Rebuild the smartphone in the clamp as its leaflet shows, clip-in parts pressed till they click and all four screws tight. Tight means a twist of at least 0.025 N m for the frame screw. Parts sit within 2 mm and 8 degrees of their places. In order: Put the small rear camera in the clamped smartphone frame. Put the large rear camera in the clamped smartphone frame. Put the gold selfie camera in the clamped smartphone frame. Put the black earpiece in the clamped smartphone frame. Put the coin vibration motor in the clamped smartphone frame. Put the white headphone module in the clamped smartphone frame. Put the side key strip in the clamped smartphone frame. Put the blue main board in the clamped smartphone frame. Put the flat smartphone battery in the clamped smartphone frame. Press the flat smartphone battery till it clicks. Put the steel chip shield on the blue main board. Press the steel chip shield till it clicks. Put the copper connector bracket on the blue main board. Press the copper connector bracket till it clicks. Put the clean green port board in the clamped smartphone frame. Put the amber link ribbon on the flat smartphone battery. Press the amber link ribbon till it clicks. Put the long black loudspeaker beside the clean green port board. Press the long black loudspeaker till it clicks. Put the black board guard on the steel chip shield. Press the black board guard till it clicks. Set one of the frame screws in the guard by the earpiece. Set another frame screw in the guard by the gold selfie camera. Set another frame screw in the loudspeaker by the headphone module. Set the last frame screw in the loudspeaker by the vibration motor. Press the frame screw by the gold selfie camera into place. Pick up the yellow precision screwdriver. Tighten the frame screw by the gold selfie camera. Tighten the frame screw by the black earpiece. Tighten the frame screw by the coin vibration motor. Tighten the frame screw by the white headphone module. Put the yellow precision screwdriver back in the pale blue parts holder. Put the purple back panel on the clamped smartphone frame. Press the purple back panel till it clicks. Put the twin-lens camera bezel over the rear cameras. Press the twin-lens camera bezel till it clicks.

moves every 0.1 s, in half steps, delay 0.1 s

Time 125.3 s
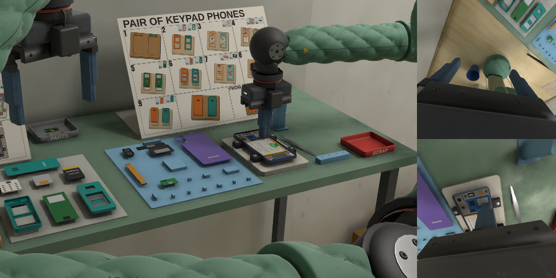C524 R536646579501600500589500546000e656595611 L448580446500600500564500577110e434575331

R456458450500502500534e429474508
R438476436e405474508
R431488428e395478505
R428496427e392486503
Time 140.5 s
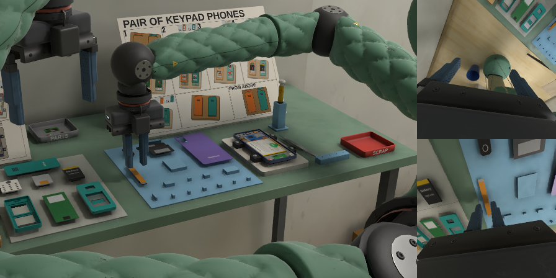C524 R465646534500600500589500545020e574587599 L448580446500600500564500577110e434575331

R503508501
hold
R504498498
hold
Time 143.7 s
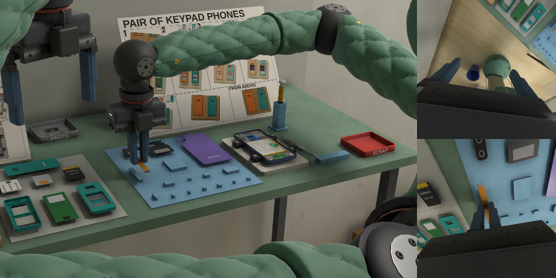C524 R469642537500600500589500545011e581584601 L448580446500600500564500577110e434575332

R595484541e585502532
R595494541e586506530
R597498540 L502498499
R596498538
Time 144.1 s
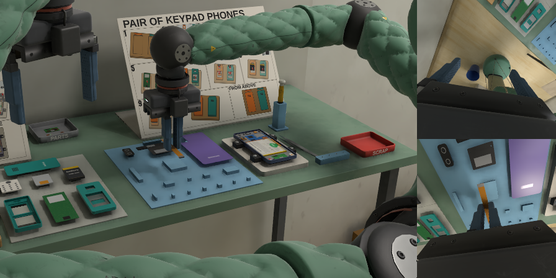C524 R489639546500600500589500545011e602584608 L448580446500600500564500577110e434575331

R596498538
R599498541
R597498540e600510512
R594498539
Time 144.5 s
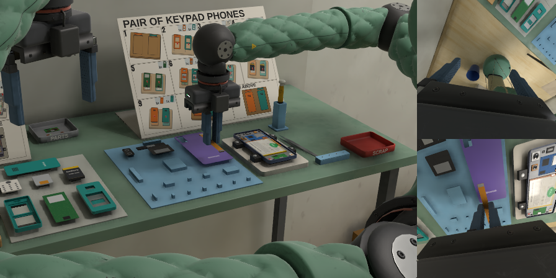C524 R510639554500600500589500545011e625587612 L448580446500600500564500577110e434575331

R592500538
R591506536
R572510529
R548514520
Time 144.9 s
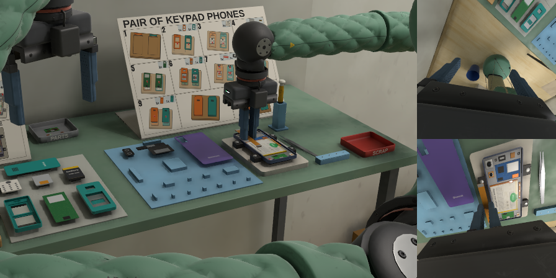C524 R529640562500600500589500545011e647591612 L449580446500600500564500577110e434575331

R530516513
R516516506
R507512501e500500500
R504508498
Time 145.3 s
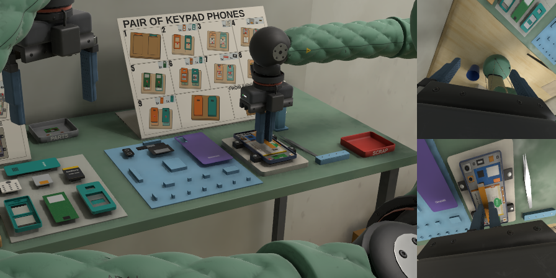C524 R535645565500600500589500545011e652593611 L448580446500600500564500577110e434575331

R502502499
hold
hold
hold
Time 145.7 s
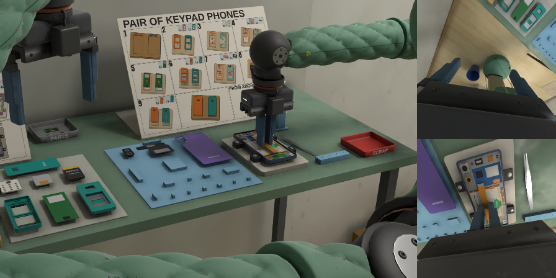C524 R535645565501600500589499545011e652593611 L448580446500600500564500577110e434575331

hold
hold
R501498497
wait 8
R501500497
R501504497
R502504499
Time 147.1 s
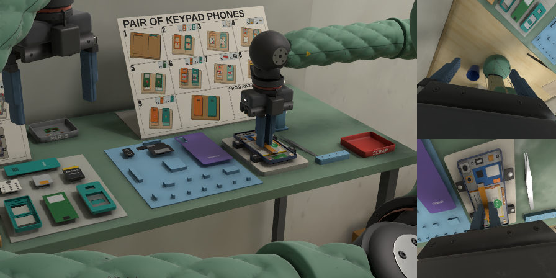C524 R535646564501600500589499545011e651593611 L448580446500600500564500577110e434575331

R502502499500500500504
hold
hold
hold
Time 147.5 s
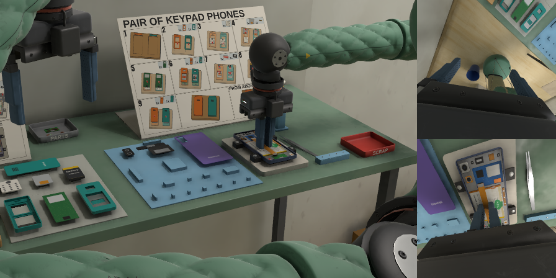C524 R535646564501600500589499545015e651593611 L448580446500600500564500577110e434575331

hold
hold
R502494499
R502492499498500501485
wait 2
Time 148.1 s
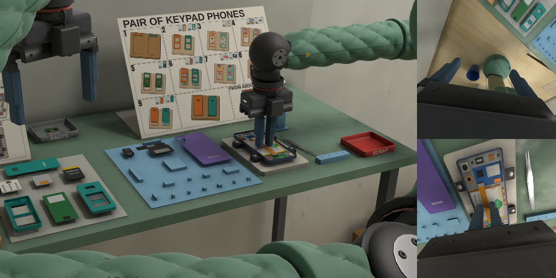C524 R535646564500600499589500545011e652593611 L448580446500600500564500577110e434575331

hold
R502498499
R502504499
R502512499
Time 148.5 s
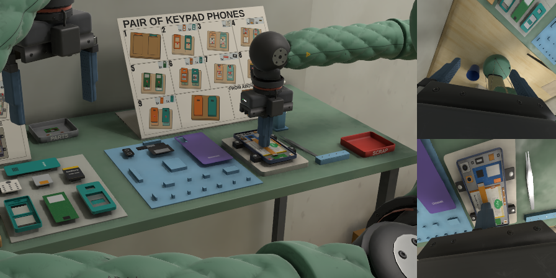C524 R535646564500600499589500545000e652593611 L448580446500600500564500577110e434575331

R502512499
R502516499
hold
R502516499
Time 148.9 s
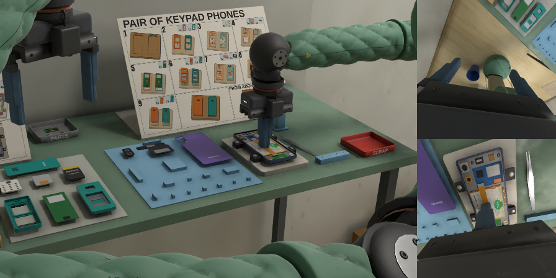C524 R535646564500600500589500545000e652594611 L449580446500600500564500577110e434575331

hold
R502516499500500500500
R502514499
R502504499
R500492500500500500540
R481474502500500500540
